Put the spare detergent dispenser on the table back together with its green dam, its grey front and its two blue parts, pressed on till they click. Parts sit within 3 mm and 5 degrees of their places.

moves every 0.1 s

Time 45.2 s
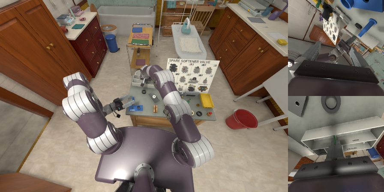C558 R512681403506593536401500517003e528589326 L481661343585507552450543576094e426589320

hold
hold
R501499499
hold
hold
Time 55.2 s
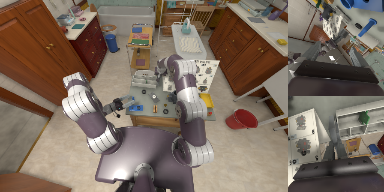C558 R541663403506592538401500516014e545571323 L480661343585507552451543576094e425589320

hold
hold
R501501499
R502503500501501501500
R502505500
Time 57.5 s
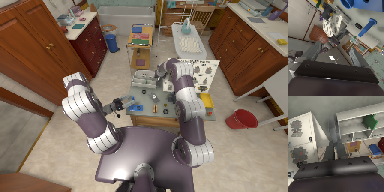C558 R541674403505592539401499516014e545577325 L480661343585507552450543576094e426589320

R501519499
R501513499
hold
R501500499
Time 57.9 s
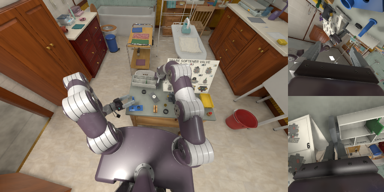C558 R541678404505592539401499516014e545581327 L480661343585507552450543576094e426589321

hold
R501499499
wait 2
R501499499500500500518
hold
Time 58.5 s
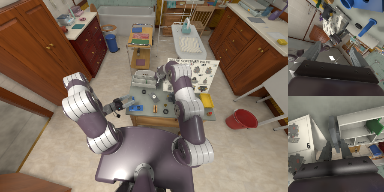C558 R541678404505592539401499516032e545581327 L480661343585507552451543576094e426589320

R501499499
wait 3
R501493499 L501500499501498504460
R500485497 L500501500502496509460
R498475488500501500500 L500501502503493517471
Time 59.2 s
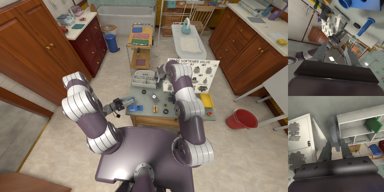C558 R541676403505592539401499516032e545579326 L480661343583511554446539575054e426587319

R496469477500503500500 L499502504503491523500
R497470464499504500500 L499503505503489528500
R498475454498504500500 L498503505503488530500
R501479449499504500500 L498503506502487531500
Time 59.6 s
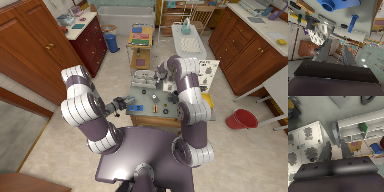C558 R540664391507592538402499521032e544564317 L480663346565536567426512566044e437574317

R506483446499504500500 L497502507500487531500
R511486446498504500500 L496502508498487531500
R515487447498504500500 L495502509495486531500
R520488449498504500500 L495501509492485529500
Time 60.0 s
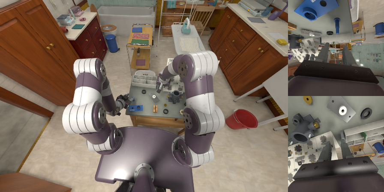C558 R543658370509593537403499526032e546550304 L478664350531559574418478552044e460561312

R525490451498504500500 L495499509490484527500
R530491453498505499500 L496500510485483524500
R533492456498505499500 L498501509480483519500
R535493461498504500500 L504504509476485507500
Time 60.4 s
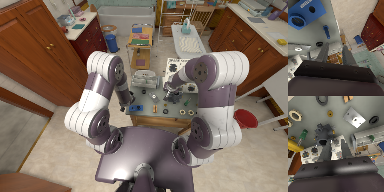C558 R554654351511593535405499532032e551542291 L475664354491577563418459540044e476552306

R534495467498504500500e515486484 L508506509475488495500e504493506
R525497478498504500500 L510506510481493486500
R514498487 L509506508488497481500e481503505
R508499492499502499500 L505507504492499482500
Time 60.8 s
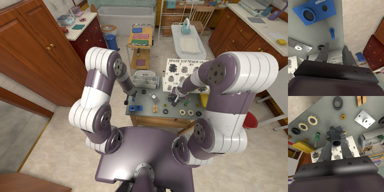C558 R565653342512594533407499536032e556539286 L479668358499592538410483539044e473551309

R504499495 L502506501494499486500
R502499497 L501505499497500489500
R501499498
hold
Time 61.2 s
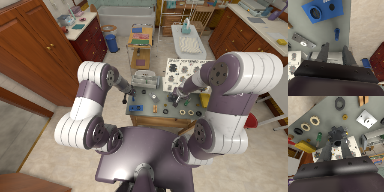C558 R566652341513594532407500537032e556539285 L481670359514593533408499540044e467558302

L500501499499500499500
hold
L500500499500500500500
L500499498
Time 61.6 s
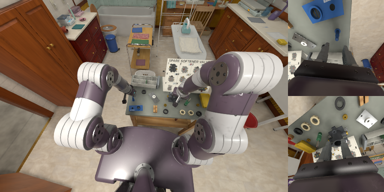C558 R566652341513594532407500537032e556539285 L480670359514593532408500540044e467558302

hold
hold
hold
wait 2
R499500499 L499498498
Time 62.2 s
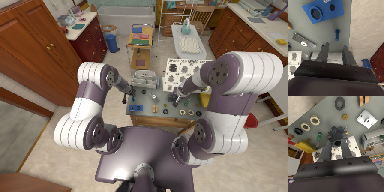C558 R566652341513594532407500537032e556539285 L480670358514593533408500540044e467558302

hold
hold
L500501499
L501506500
